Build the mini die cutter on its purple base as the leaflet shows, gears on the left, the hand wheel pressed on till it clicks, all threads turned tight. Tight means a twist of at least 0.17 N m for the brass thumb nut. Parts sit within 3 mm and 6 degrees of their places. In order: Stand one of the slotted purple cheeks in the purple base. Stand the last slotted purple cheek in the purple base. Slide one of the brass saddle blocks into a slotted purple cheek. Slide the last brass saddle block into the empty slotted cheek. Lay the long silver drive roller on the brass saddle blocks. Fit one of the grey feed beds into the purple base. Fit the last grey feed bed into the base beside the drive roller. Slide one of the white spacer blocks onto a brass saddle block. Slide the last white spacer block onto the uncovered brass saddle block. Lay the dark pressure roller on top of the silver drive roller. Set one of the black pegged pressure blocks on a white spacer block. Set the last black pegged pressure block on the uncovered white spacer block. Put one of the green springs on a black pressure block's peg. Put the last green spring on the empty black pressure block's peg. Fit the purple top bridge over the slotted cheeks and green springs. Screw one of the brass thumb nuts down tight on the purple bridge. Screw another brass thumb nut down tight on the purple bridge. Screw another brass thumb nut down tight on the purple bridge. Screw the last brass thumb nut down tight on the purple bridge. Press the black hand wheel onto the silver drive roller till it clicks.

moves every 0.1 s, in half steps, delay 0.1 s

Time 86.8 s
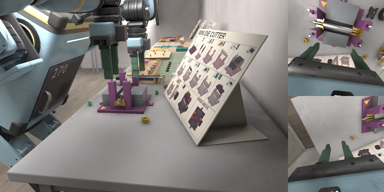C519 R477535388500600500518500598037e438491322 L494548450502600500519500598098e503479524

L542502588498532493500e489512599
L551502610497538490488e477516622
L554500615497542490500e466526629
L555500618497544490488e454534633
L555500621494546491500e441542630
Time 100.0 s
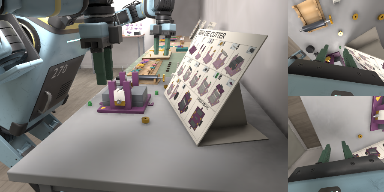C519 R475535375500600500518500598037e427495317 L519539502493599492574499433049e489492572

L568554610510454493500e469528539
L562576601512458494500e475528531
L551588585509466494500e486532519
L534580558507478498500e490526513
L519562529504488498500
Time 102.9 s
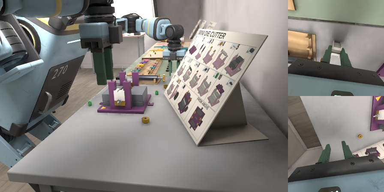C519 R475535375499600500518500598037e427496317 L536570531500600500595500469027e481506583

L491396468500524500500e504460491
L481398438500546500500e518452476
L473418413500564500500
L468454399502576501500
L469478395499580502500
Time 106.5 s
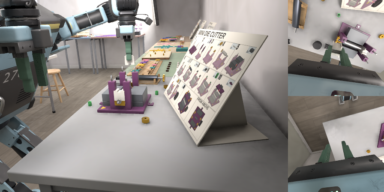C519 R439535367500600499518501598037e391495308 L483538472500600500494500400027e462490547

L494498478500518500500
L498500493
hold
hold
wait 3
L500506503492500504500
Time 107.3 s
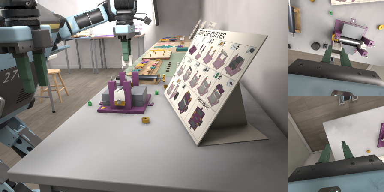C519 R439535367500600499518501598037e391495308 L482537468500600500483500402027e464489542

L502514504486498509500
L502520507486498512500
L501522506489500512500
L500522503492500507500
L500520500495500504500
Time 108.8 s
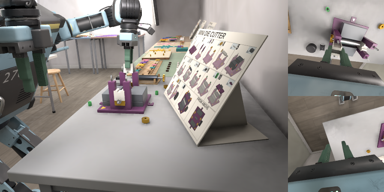C519 R439535367500600499518501598037e391495308 L483546468494600493484492402027e464496546

L497506500510500490500
L497508500509500492500
hold
hold
hold
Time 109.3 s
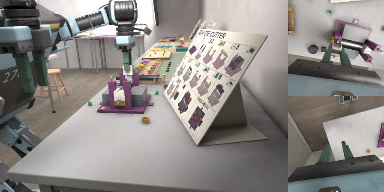C519 R439535367500600499518501598037e391495308 L482547468501600500483500401027e465493543

L500512500
L498528499
L498542499
L497546500
L497534500
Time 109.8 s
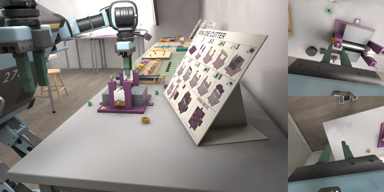C519 R439535367500600499518501598037e391495308 L482554468501600500483500401027e465495543

L497522500
L500518500
L500520500
L498520499
L498516499
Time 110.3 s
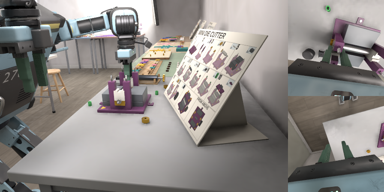C519 R439535367500600499518501598037e391495308 L482560468500600500483500401027e466499543

L498510499
hold
hold
L500502500500500500511
hold
L500502500
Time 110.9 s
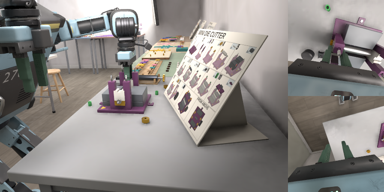C519 R439535367500600499518501598037e391495308 L482561468500600500483500401030e466500543

hold
L500490500e498490503
L500474500e496480502
L500444500e494472501
L499414502e490460503
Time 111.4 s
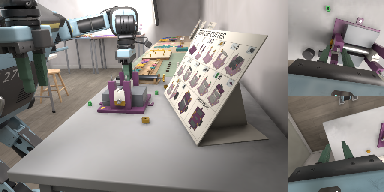C519 R439535367499600499518501598037e391495308 L482558468500600500483500401038e466498543

L505402514500502500503e484454511
L512418534
L524446565500502500503
L536476596500504500500
L541496615500506500503e457518578
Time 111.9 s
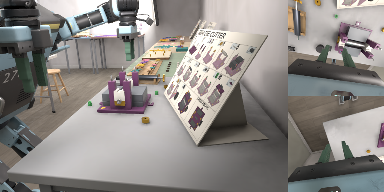C519 R439535367500600499518501598037e391495308 L486538478501600499482500402043e461490549

L544508622500506500500e453522577
L542524621500506500500e453524567
L544550622500506500500
L541574610501504498500
L534586592503504500500
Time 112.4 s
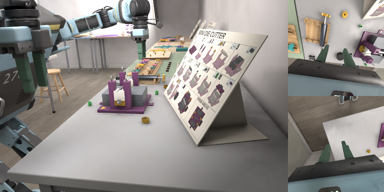C519 R439535367500600499518501598037e391496308 L497545511501600499476499403046e449498568

L522580564503504500503
L511562533e488518513
L503538512
L500516503
L500504500
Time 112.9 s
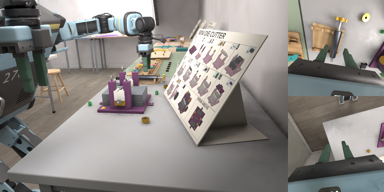C519 R439535367500600499518501598037e391495308 L501562523501600500474500403049e444505574

hold
hold
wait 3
L502512501499500502500
L502526504
L502538504
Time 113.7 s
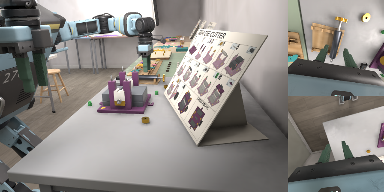C519 R439535367500600499518501598037e391495308 L501562523501600500474500403049e444506574

L500542503
L500540500
L500532500
L500518500
L500506500
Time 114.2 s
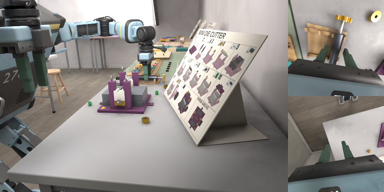C519 R439535367500600499518501598037e391495308 L502572523500600500474500403049e445509574

hold
L500498500500498500468
hold
L500500500500500500500
hold
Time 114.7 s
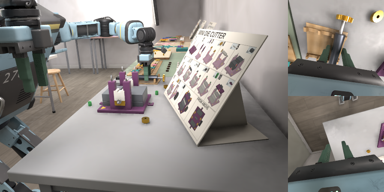C519 R439535367500600499518501598037e391495308 L501573523500600500475500403030e445509574

hold
hold
L500484500
L501462498
L500422493498496499500e499468502
L495390484498490499500
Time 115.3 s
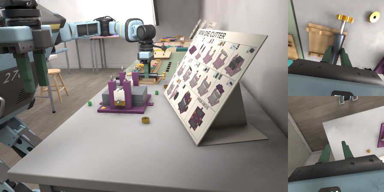C519 R439535367499600499518501598037e391496308 L502568523500600500475499403028e444509574

L488376459501474498500
L480380433500456500500
L472394407500440500500e532446457
L467416391500428500500
L464450384502424501500
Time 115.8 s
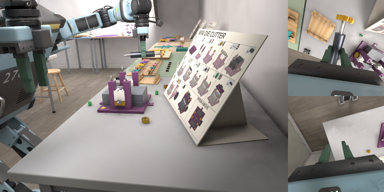C519 R439535367499600499518501598037e391495308 L497539507501600499513499401028e448497569

L464476384500424500500e543464432
L464492384500424500500e540464425
L464494384500422500500e537468423
L464498384500422500500e534468413
L464500384498422499500e531470408
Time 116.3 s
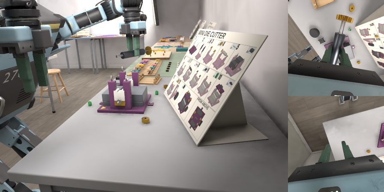C519 R439535367499600499518501598037e391495308 L487535475500600500575500434028e460487550

L467518396500430500500e526482415
L471536411500440500500e523494422
L481544441500460500500e517506448
L491538468498478499500e510510473
L497520490497490500500e504508491
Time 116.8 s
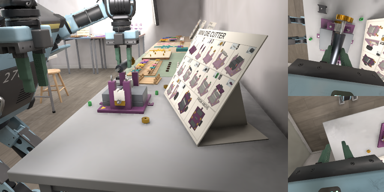C519 R439535367500600499518501598037e391495308 L480543452501600500598500480028e466483528

L498504499e501502498
Le500500500
hold
hold
hold
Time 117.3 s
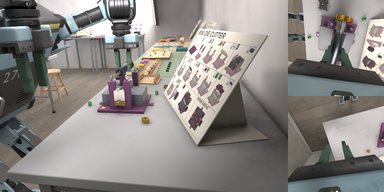C519 R439535367500600499518501598037e391495308 L480545452500600499599500483028e467485528

hold
L499508502498500499500
L499522504496500499500
L498534506492500501500
L501536506490498503500
L500528503493500502500e502516511
L500516500497500500500e500504503
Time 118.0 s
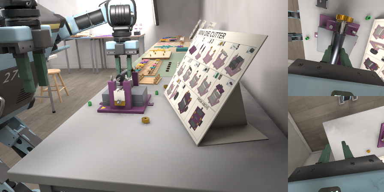C519 R439535367500600499518501598037e391495308 L480552453500600494599499483028e468490531

L498504493
L497500490
L498502493
L500506500
L500504503
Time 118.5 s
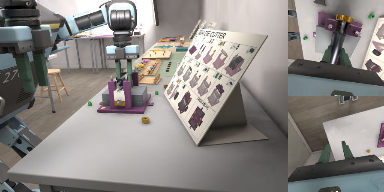C519 R439535367500600499518501598037e391495308 L480555452500600493599499483028e468491531

L501504506
L501502506503500500500
L499504502508500499500
L500506500510500497500
L500508497507500498500
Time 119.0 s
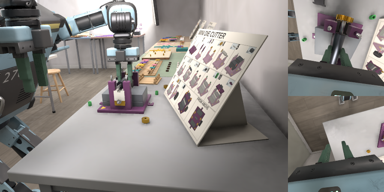C519 R439535367500600499518501598037e391495308 L480557452500600496599499483028e469491530

L500508497506500499500
L498506499
L500502500
L499500502
hold
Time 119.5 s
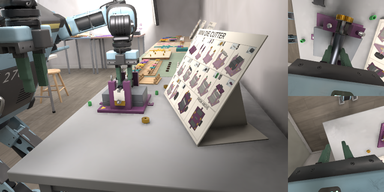C519 R439535367500600499518501598037e391495308 L480560452501600499599499483028e469492527

hold
L499504502502500501513
hold
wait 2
L500490500
L500472500
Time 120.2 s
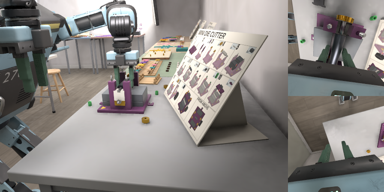C519 R439535367500600499518501598037e391495308 L480560452500600500599500483041e469492527

L499444502500498500500e490466500
L498412506500492500500e482448507
L492402517501478498497
L486418532500456500500
L480450547500438500497
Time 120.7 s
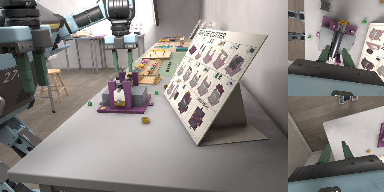C519 R439535367500600499518501598037e391495308 L479543454501600500600499491039e466483529

L475478557500428500500e471474553
L475494561502422501497
L474498558502420501500e479506559
L473510560500418500500e480518560
L474532563500418500500e476516559
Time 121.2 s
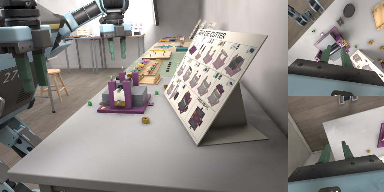C519 R439535367500600499518501598037e391495308 L473536468501600500584499554033e459478543

L475556561500420500496
L475576557499422502500
L479590549499434502500
L485592534502454501500e498538526
L491582518502474501500e506530509
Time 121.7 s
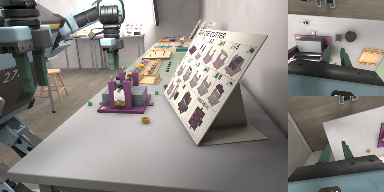C519 R439535367500600499518501598037e391495308 L466552483500600500529500596029e454486558

L497562508500490500500
L499538502
hold
L500502500
hold
